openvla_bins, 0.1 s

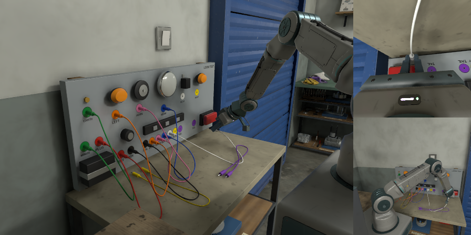R 181 51 1207, -51 54 67, -69 21 -69, 11. Base. Camera 453, 0 -96 -29

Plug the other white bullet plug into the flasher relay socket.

123 117 116 127 126 127 1 128 128 128
